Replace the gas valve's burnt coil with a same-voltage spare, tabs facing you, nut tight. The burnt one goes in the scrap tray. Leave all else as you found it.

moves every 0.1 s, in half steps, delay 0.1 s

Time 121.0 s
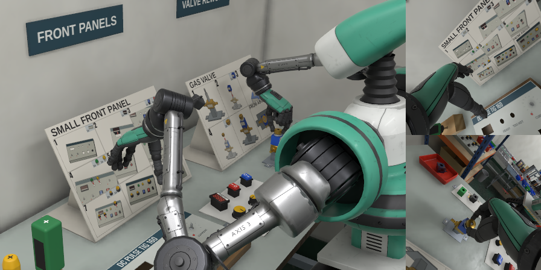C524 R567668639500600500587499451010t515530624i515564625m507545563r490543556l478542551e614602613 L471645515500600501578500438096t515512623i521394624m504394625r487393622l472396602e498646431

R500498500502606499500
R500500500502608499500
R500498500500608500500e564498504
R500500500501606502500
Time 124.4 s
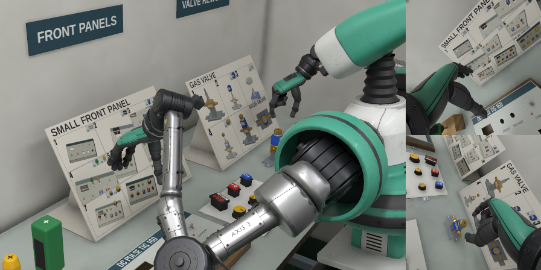C524 R572654641500600499401500485034t514513624i515581625m507543569r490541560l478540554e665608603 L471645515500600501578500438096t515512623i521394624m504394625r487393622l472396602e498646431

R599462531l501499504
R587466527l500500502
R574472522m500500501r500500501
R553480517r500500501e509510489
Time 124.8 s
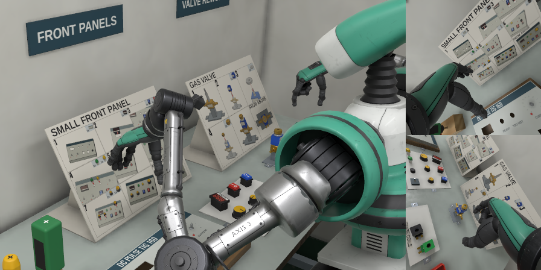C524 R593645648499600499401499485047t515504624i515589625m506544574r490540565l479539559e675611596 L471645515500600501578500438096t515512623i521394624m504394625r487393622l472396602e498646431

R538486513e506512491
R519492506
R508496502
hold
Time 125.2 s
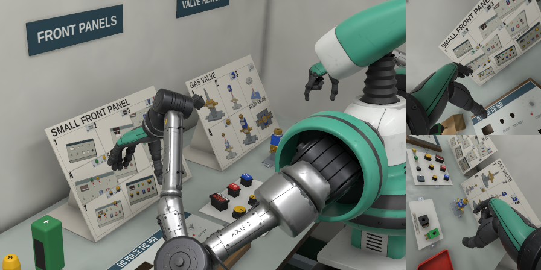C524 R600643650499600499401499485047t515504624i515589625m506544574r490540566l478539559e675613595 L471644515500600501578500438096t515512623i521394624m504394625r487393622l472396602e498646431

R500500500
hold
hold
hold
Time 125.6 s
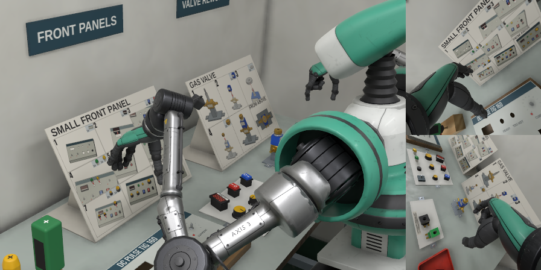C524 R600643650500600499401500485047t515504624i515589625m506544574r490540566l479539559e675613596 L471645515500600501578500438096t515512623i521394624m504394625r487393622l472396602e498646431

hold
hold
hold
hold
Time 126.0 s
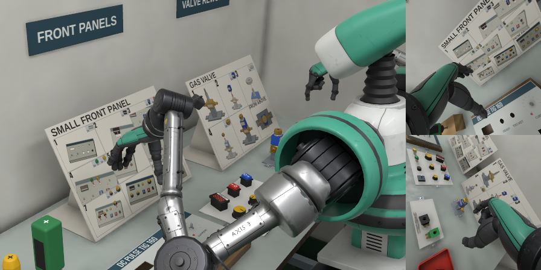C524 R600643650500600499401500485047t515504624i515589625m506544574r490540566l478539559e675613596 L471645515500600501578500438096t515512623i521394624m504394625r487393622l472396602e498646431

done
